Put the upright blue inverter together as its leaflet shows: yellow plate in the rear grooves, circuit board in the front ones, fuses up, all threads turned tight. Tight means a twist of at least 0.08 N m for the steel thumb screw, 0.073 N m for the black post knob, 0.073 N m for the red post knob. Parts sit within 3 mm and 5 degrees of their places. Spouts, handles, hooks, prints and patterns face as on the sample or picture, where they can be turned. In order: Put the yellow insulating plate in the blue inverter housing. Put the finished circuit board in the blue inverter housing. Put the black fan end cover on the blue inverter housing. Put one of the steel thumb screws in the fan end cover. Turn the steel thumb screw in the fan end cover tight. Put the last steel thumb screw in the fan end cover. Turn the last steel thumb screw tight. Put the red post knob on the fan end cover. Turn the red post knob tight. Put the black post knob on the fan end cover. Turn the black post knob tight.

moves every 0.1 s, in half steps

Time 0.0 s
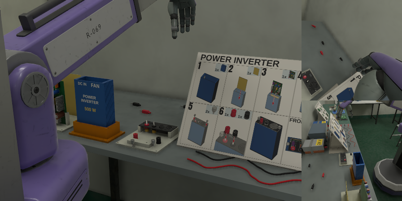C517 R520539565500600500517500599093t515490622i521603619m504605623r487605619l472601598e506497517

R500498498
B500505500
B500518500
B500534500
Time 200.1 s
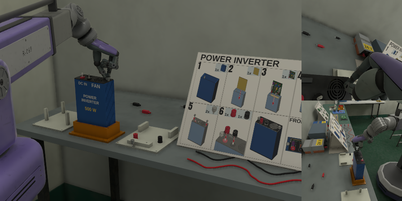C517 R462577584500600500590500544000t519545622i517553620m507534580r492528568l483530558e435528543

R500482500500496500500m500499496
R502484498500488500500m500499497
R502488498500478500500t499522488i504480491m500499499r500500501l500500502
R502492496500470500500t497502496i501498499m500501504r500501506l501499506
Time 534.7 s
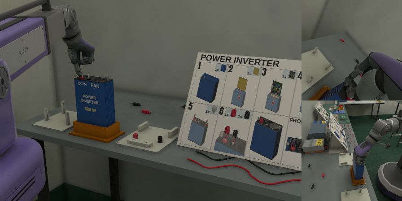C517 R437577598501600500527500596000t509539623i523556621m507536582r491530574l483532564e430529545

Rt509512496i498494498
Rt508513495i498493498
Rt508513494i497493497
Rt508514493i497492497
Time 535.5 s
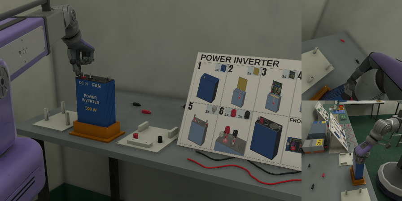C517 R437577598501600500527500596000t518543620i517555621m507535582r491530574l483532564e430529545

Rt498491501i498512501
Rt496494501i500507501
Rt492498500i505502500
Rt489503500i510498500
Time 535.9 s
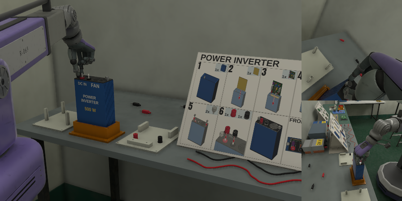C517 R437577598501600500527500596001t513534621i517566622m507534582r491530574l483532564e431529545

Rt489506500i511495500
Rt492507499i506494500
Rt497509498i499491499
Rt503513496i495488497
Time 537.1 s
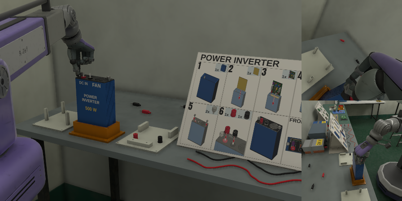C517 R437577598501600500527500596000t518543621i519554621m507535582r491530574l483532564e430529545

hold
hold
Rt498495501i498510502
Rt498492501i497513502
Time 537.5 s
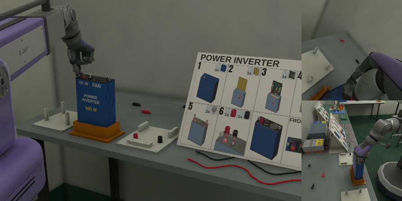C517 R437577598501600500527500596000t518541621i517558621m507535582r491530574l483532564e430529545

Rt498492500i498512501
Rt494496500i503505500
Rt490500500i508499500
Rt488504500i511496499
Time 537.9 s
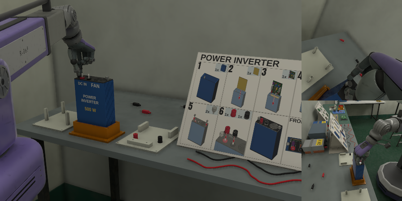C517 R437577598501600500527500596000t512535622i521565623m507534582r491530574l483532564e431529545

Rt490506500i508494500
Rt495508499i502493499
Rt501511498i497490498
Rt506515496i495488497
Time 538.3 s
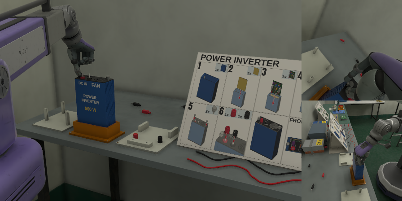C517 R437577598501600500527500596000t510539623i525555621m507536583r491530574l483532564e430529545

Rt506511497i496493498
Rt506511496
hold
Rt506512495i498495498
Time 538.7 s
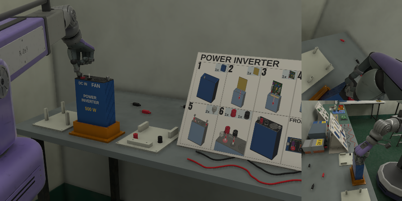C517 R437577598501600500527500596000t512539623i522555621m507536582r491530574l483532564e430529545

Rt506512495i497494498
Rt506512494i497493497
Ri497493497
Rt502510495i498494498
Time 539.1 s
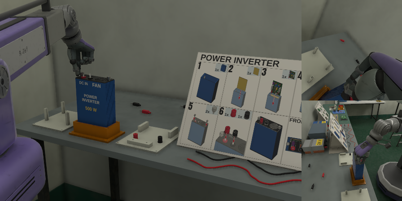C517 R437577598501600500527500596000t518543620i518554620m507535582r491530574l483532564e430529545

hold
Rt498495501i498508502
Rt498492501i498511502
Rt498492501i498512502
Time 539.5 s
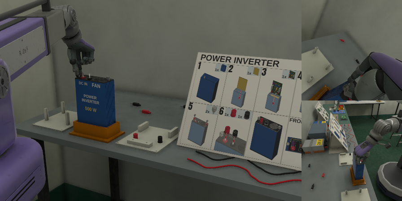C517 R437577598501600500527500596000t517537621i516563622m507534582r491530574l483532564e430529545

Rt496495500i501506500
Rt492499500i506501500
Rt488503500i510497500
Rt489506500i510495500
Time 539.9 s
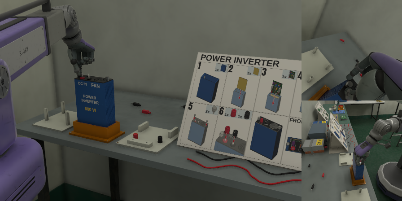C517 R437577598501600500527500596000t510536622i524564623m507534582r491530574l483532564e430529545

Rt493507499i505494499
Rt499510498i499491498
Rt504514496i495488497
Rt506515496i495488497
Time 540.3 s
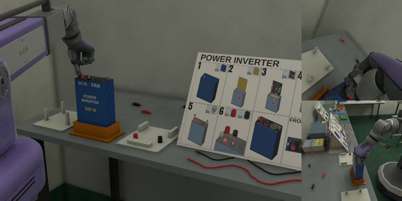C517 R437577598501600500527500596000t510539623i524554621m507536582r491530574l483532564e430529545

Rt506511497i497495499
Rt506511496
Rt506512495i497496498
Rt506512495i497495498
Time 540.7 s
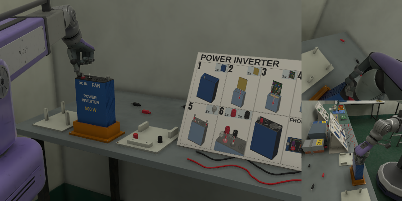C517 R437577598501600500527500596000t514540622i521555621m507536582r491530574l483532564e430529545

Rt506512494
Ri498494498
Rt503510495i498494498
hold
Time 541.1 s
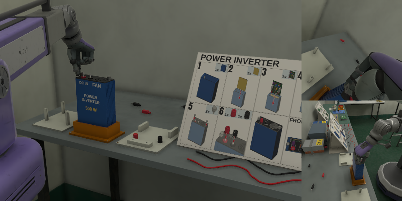C517 R437577598501600500527500596000t518543620i518554621m507535582r491530574l483532564e430529545

Ri499494498
Rt498494501i498510502
Rt498491501i498512502
Rt497492501
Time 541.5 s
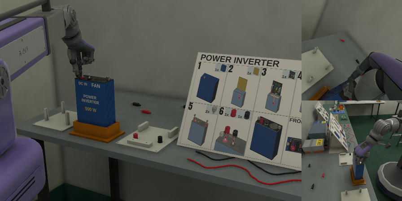C517 R437577598501600500527500596000t517536621i516564623m507534582r491530574l483532564e430529545

Rt493496500i504504500
Rt490501500i509499500
Rt488505500i510496499
Rt491507500i507494500
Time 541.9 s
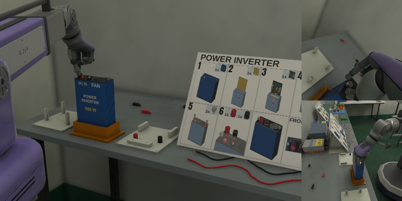C517 R437577598501600500527500596000t509537622i526563622m507535582r491530574l483532564e430529545

Rt496509499i501492499
Rt502512497i496489498
Rt506515495i495488496
Rt506511497i496494498
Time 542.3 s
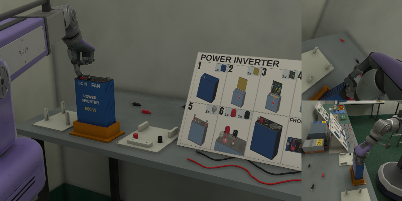C517 R437577598501600500527500596000t511539623i524554621m507536582r491530574l483532564e430529545

Rt506511496
Rt506511496
Rt506512495i498495498
Rt505512495i497494498
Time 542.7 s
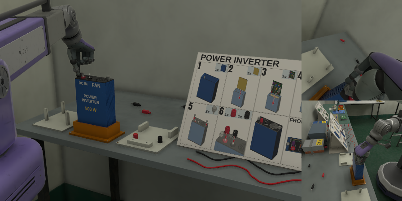C517 R437577598501600500527500596000t516541622i521555621m507535582r491530574l483532564e430529545

Rt504511494
Rt503511494i498493497
Ri498494498
Ri499494498
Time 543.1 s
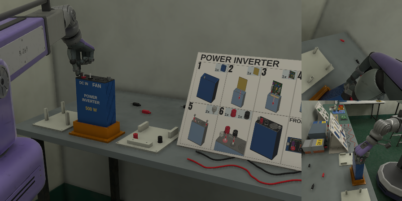C517 R437577598501600500527500596000t518543620i517554621m507535582r491530574l483532564e430529545

Rt498495501i498508502
Rt498492501i498512502
Rt498492501
Rt495495500i502506500
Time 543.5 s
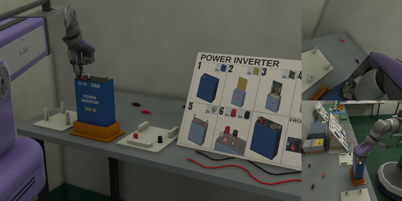C517 R437577598501600500527500596000t517535621i515565623m507534582r491530574l483532564e431529545

Rt490500500i507500500
Rt488504500i511497499
Rt490506500i510495499
Rt496506500i504494499
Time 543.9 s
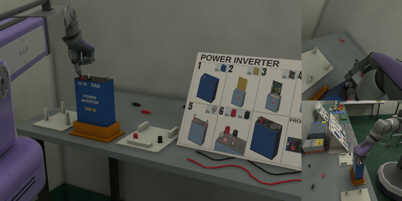C517 R437577598501600500527500596000t506538622i527562622m507535582r491530574l483532564e430529545

Rt502510498i497490498
Rt507514497i494487497
Rt509512497i495492498
Rt508511497
